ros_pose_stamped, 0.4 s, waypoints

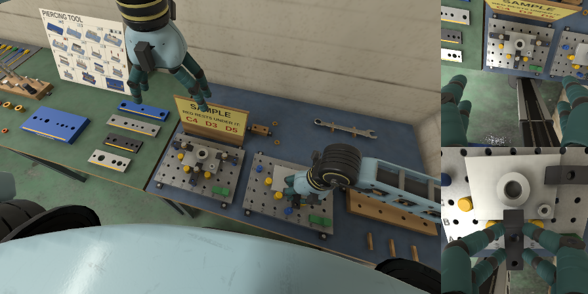R 294 -203 105, 1 0 -100, -15 -99 0, 18, tips 18 -18 129, 19 16 129, -19 17 129, -19 -17 130. L 362 142 396, 0 0 -100, 0 -100 0, 112, tips 19 66 131, 19 -66 131, -19 -66 131, -19 66 131. Base. Camera 118 9 654, 48 7 -87, 15 -99 0
right_pose: {position: {x: 0.2938, y: -0.2032, z: 0.1051}, orientation: {x: 0.997, y: -0.075, z: 0.003, w: 0.000}}
right_gripper: {position: 0.0176}
right_thumb: {thumb_x: 0.0185, thumb_y: -0.0175, thumb_z: 0.1292}
right_index: {index_x: 0.0186, index_y: 0.0163, index_z: 0.1295}
right_middle: {middle_x: -0.0186, middle_y: 0.0167, middle_z: 0.1292}
right_ring: {ring_x: -0.0186, ring_y: -0.0170, ring_z: 0.1297}
left_pose: {position: {x: 0.3619, y: 0.1422, z: 0.3962}, orientation: {x: 1.000, y: 0.000, z: -0.001, w: 0.001}}
left_gripper: {position: 0.1117}
left_thumb: {thumb_x: 0.0186, thumb_y: 0.0661, thumb_z: 0.1310}
left_index: {index_x: 0.0186, index_y: -0.0661, index_z: 0.1310}
left_middle: {middle_x: -0.0186, middle_y: -0.0661, middle_z: 0.1310}
left_ring: {ring_x: -0.0186, ring_y: 0.0661, ring_z: 0.1310}
base: {forward: 0.0000, left: 0.0000, turn_left: 0.000}

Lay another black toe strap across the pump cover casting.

right_pose: {position: {x: 0.2845, y: -0.2014, z: 0.0814}, orientation: {x: 0.997, y: -0.073, z: 0.001, w: -0.002}}
right_gripper: {position: 0.0030}
right_thumb: {thumb_x: 0.0185, thumb_y: 0.0013, thumb_z: 0.1213}
right_index: {index_x: 0.0186, index_y: -0.0128, index_z: 0.1144}
right_middle: {middle_x: -0.0186, middle_y: -0.0121, middle_z: 0.1142}
right_ring: {ring_x: -0.0186, ring_y: 0.0130, ring_z: 0.1136}
left_pose: {position: {x: 0.3625, y: 0.1422, z: 0.3959}, orientation: {x: 1.000, y: 0.000, z: -0.001, w: 0.001}}
base: {forward: 0.0000, left: 0.0001, turn_left: 0.000}
